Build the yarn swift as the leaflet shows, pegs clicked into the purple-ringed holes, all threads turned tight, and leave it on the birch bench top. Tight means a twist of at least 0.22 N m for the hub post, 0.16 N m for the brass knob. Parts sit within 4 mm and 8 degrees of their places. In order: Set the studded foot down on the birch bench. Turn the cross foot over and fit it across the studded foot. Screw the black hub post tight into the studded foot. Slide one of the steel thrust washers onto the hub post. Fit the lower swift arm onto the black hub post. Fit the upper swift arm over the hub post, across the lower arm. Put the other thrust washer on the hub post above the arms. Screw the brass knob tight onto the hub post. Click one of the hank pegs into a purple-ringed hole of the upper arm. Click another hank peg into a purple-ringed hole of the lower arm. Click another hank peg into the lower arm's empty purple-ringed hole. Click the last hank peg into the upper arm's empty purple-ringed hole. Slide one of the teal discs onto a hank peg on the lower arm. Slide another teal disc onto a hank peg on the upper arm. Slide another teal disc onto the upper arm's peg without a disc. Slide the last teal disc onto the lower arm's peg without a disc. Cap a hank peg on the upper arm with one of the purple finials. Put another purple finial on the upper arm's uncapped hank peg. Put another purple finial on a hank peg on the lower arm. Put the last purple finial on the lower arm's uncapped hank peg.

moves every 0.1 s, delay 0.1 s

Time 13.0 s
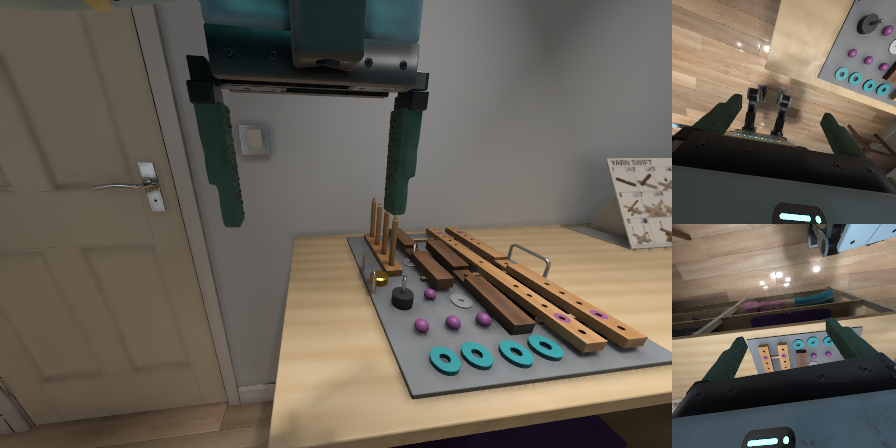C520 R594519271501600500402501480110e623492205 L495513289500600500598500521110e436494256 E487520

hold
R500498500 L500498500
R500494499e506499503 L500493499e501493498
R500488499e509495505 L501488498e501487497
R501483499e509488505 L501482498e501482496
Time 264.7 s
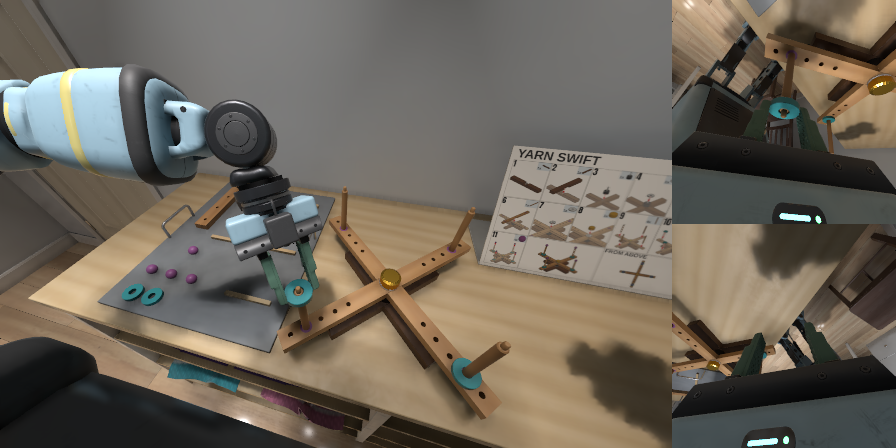C543 R611566269478597489546500411056e639540206 L485574291525586455587501549038e396519302 E514543

hold
hold
L500512500
L500524501
L500533500
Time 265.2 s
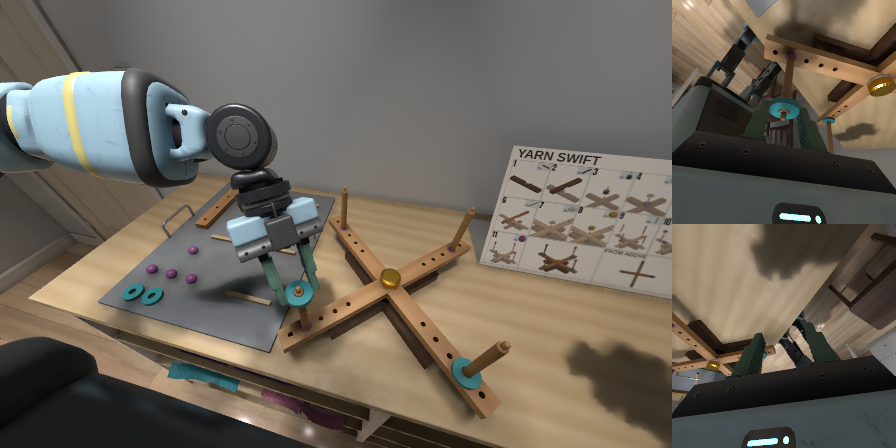C543 R611566270478597489546500411056e639540206 L485576291525586456587501549038e396520302 E514543

L500536500e503513505
L500536500e504513505
L500532501e504514505
L500525500e503512504
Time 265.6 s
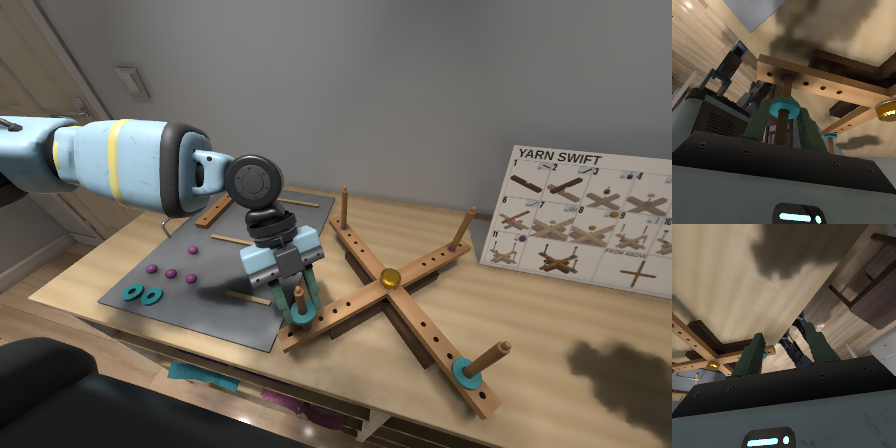C543 R611566269479597489546500411056e639539206 L485590291524586455587501549038e398526304 E514543

L500518500e502507503
L500514500
L500512501
L500507500
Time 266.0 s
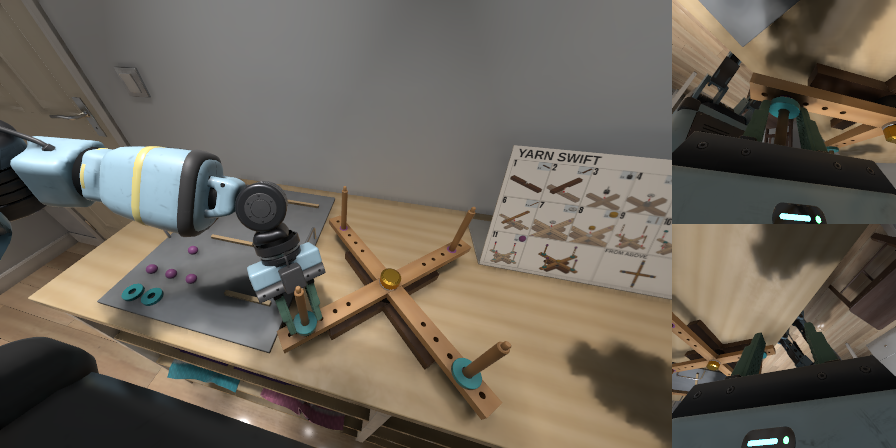C543 R611566269479597489546500411056e639539206 L485599291525586455587501549038e399530305 E514543

L500503500
hold
L500500500
L500499500500500500515
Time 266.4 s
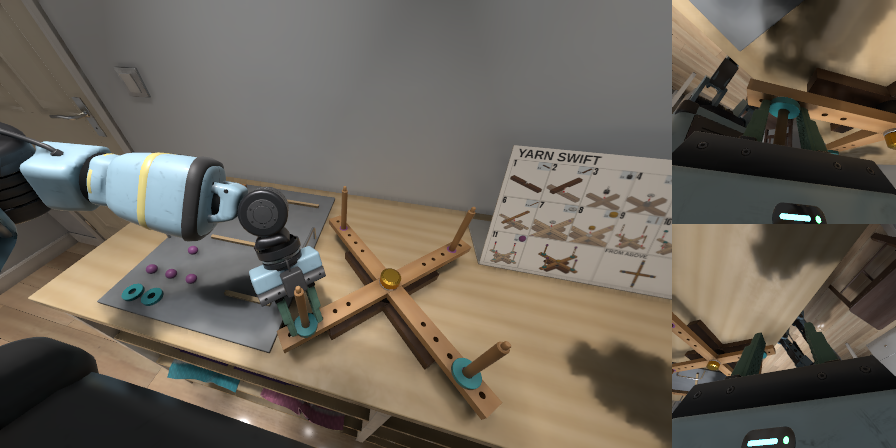C543 R611566269479597489546500411056e639539206 L485601291525586456587501549038e399531306 E514543

hold
hold
hold
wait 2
L495488507
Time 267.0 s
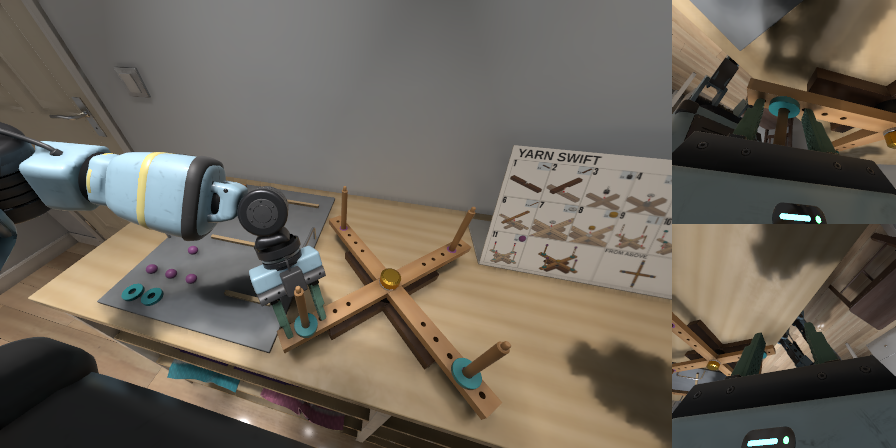C543 R611566269479597489546500411056e639539206 L485601291525586456587501549053e399531306 E514543

L487478513500498500500
L471482515499488499500
L456495513499478499500e445504464
L446503512499472499500e438510452
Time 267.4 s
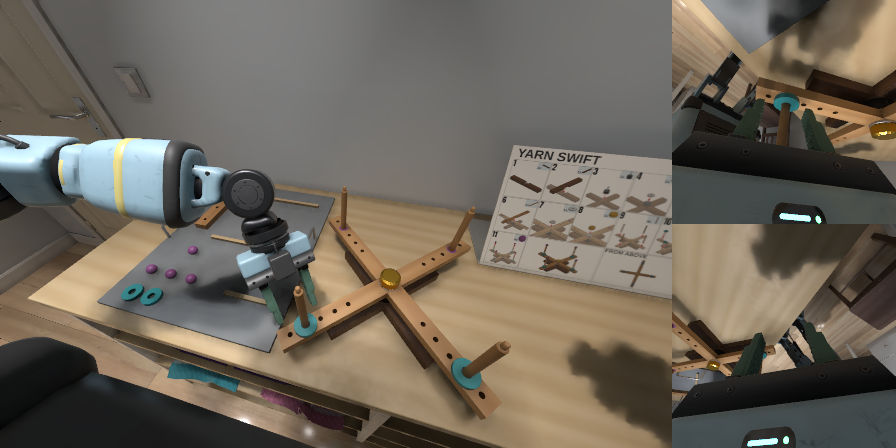C543 R611566269478597489546500411056e639539206 L479595296528586457583501556053e391530301 E514543

L445505512499471498500e442515445
L445506512499471498500
L444506513499471499500
L443507513499471499500
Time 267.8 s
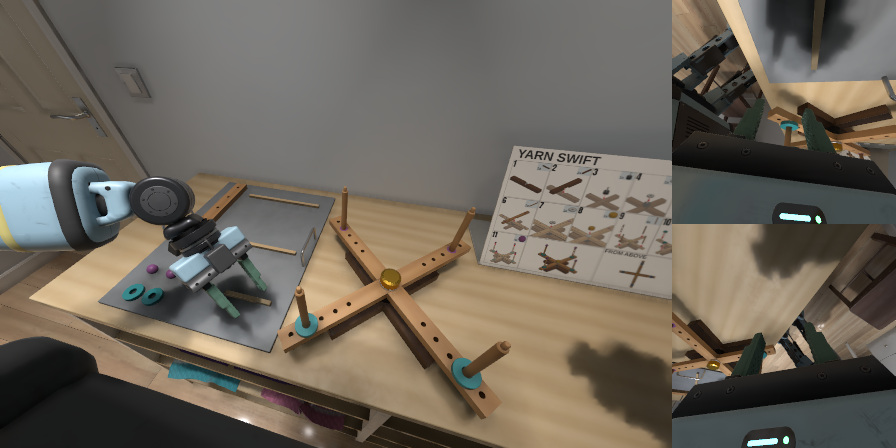C543 R611567270478597489546500411056e639540206 L453597302548584474548500588053e361539271 E514543

L443507513499471499500
L442507513499471499500
L443506513500471498500e489525443
L443506514500471498500e493523447
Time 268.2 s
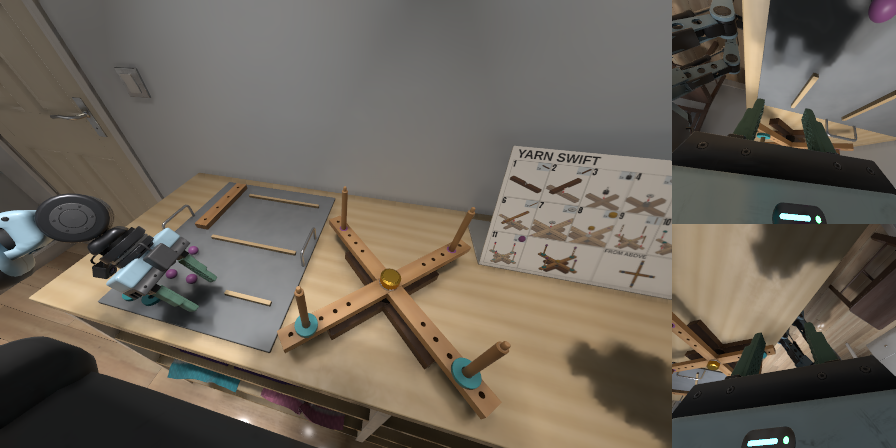C543 R611567270478597489546500411056e639540206 L431600307555583493511501599053e353547251 E514543

L442506514501471499500e498519454
L443506513501472499500e501513462
L449505512501475499500e502511469
L461505509500481499500
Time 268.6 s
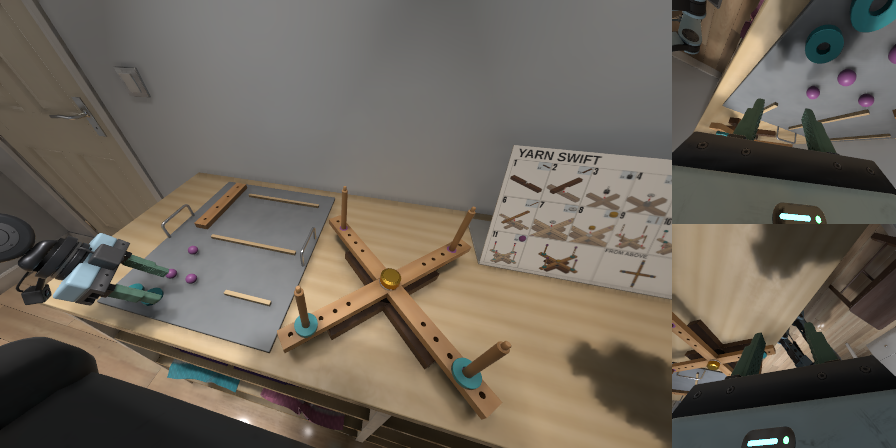C543 R611566270478597489546500411056e639540206 L404603314555581521464500593053e352556228 E514543

L476503505500488500500
L489501503
L497500501500499500500
L500500501500500500500
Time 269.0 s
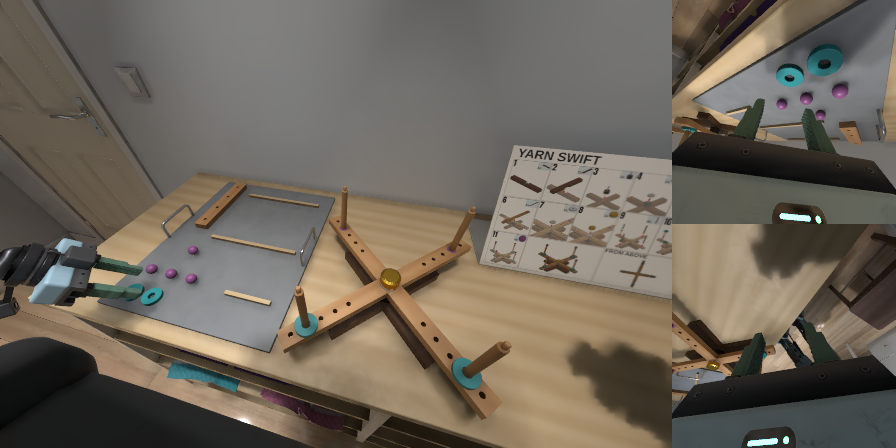C543 R611566269478597489546500411056e639539206 L395603316551581529450500587053e352556224 E514543

L501500500
hold
hold
L500500500
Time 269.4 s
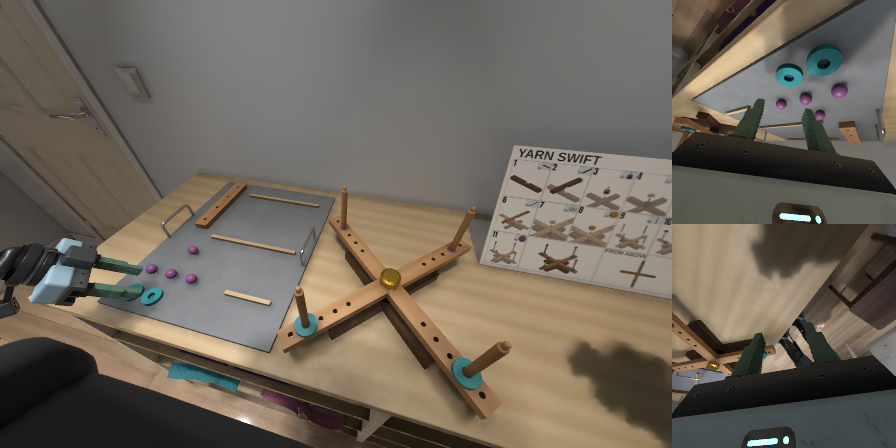C543 R611566269479597489546500411056e639539206 L395603316551581529450500587053e352556224 E514543

hold
L500502500
L500511500
L501520500
L501523501
L500522501e500502502
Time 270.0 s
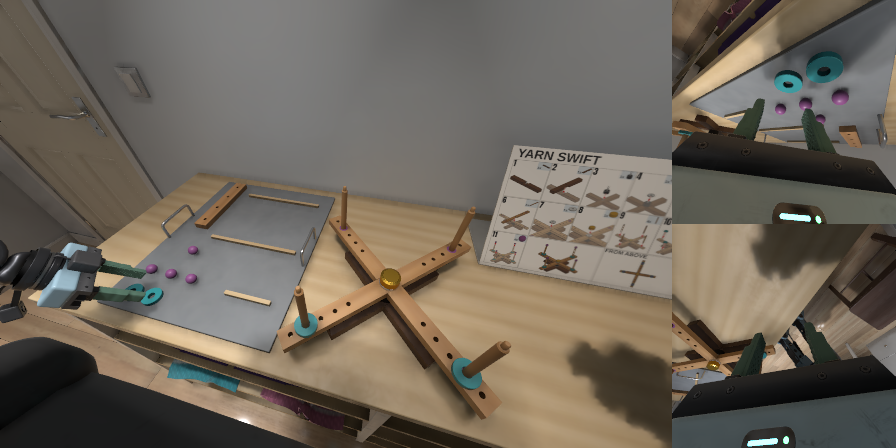C543 R611566269479597489546500411056e639539206 L395609316551581529451500587053e352556225 E514543

L499520500e501505503
L500517500
L500510500
L500504500499500500500
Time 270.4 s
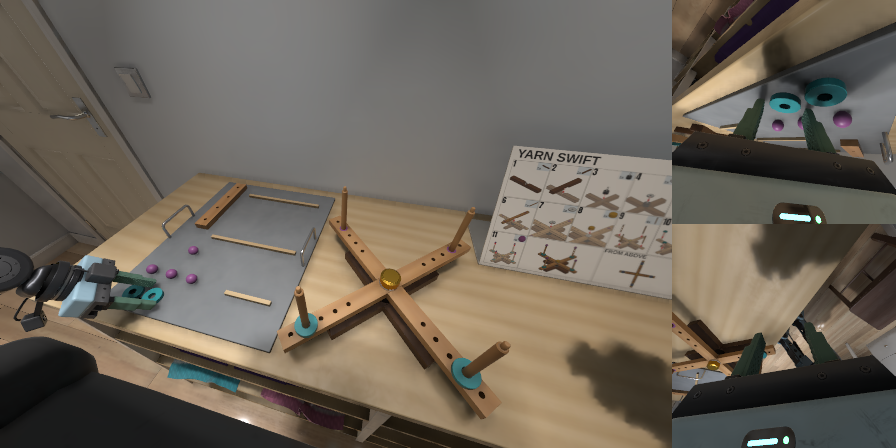C543 R611567270479597489546500411056e639540206 L395617316551581529451500587053e352557226 E514543

hold
hold
L499501500500500500460
L499501500500500500460
